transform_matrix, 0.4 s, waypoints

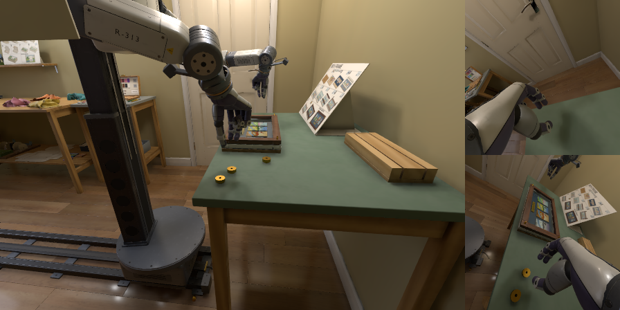R 363 -384 902, 0 0 -100, 54 84 0, 36, tips 15 21 125, 24 72 126, 6 73 125, -10 40 66, -21 39 59. L 587 300 912, 0 0 -100, 13 -99 0, 33, tips 15 -22 124, 24 -71 126, 6 -71 125, -10 -41 66, -21 -39 60. Base. Camera 345 -898 1078, 5 92 -40, 100 -6 -3
right matrix: -0.839 0.545 -0.001 0.363 0.545 0.839 -0.002 -0.384 -0.001 -0.002 -1.000 0.902; gripper: 0.036; thumb: 0.015 0.021 0.125; index: 0.024 0.072 0.126; middle: 0.006 0.073 0.125; ring: -0.010 0.040 0.066; little: -0.021 0.039 0.059
left matrix: 0.991 0.133 -0.003 0.587 0.133 -0.991 0.003 0.300 -0.003 -0.004 -1.000 0.912; gripper: 0.033; thumb: 0.015 -0.022 0.124; index: 0.024 -0.071 0.126; middle: 0.006 -0.071 0.125; ring: -0.010 -0.041 0.066; little: -0.021 -0.039 0.060
base: 0.000 0.000 0.000

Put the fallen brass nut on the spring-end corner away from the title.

right matrix: -0.834 0.551 0.003 0.362 0.551 0.834 0.000 -0.384 -0.002 0.002 -1.000 0.903; index: 0.024 0.073 0.126; ring: -0.010 0.040 0.065
left matrix: 0.992 0.128 -0.002 0.585 0.128 -0.992 0.002 0.300 -0.002 -0.002 -1.000 0.913; thumb: 0.015 -0.022 0.125; middle: 0.006 -0.072 0.126
base: -0.100 0.020 0.000
